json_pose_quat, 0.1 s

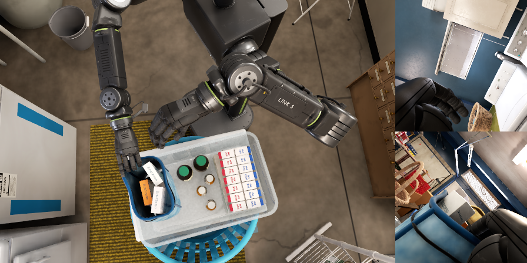R 515 282 1295, 26 57 -78, 10 79 61, 12, tips 14 22 106, 19 45 104, 4 49 102, -12 56 100, -29 100 76. L 397 321 1554, 56 32 -77, -82 34 -45, 31, tips 13 -18 104, 18 -61 105, 3 -61 105, -11 -62 103, -24 -63 92. Camera 399 470 2136, -11 -21 -97, -86 50 -1
{"right": {"position": [0.515, 0.282, 1.295], "rotation": [0.108, 0.091, 0.940, 0.312], "gripper": 0.012, "thumb": [0.014, 0.022, 0.106], "index": [0.019, 0.045, 0.104], "middle": [0.004, 0.049, 0.102], "ring": [-0.012, 0.056, 0.100], "little": [-0.029, 0.100, 0.076]}, "left": {"position": [0.397, 0.321, 1.554], "rotation": [0.338, -0.571, 0.747, -0.044], "gripper": 0.031, "thumb": [0.013, -0.018, 0.104], "index": [0.018, -0.061, 0.105], "middle": [0.003, -0.061, 0.105], "ring": [-0.011, -0.062, 0.103], "little": [-0.024, -0.063, 0.092]}}

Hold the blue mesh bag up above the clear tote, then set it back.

{"right": {"position": [0.516, 0.284, 1.260], "rotation": [0.108, 0.090, 0.943, 0.303], "gripper": 0.000, "thumb": [0.015, 0.036, 0.102], "index": [0.018, 0.043, 0.103], "middle": [0.003, 0.045, 0.099], "ring": [-0.011, 0.053, 0.099]}, "left": {"position": [0.396, 0.321, 1.553], "thumb": [0.012, -0.017, 0.104], "little": [-0.023, -0.063, 0.092]}}
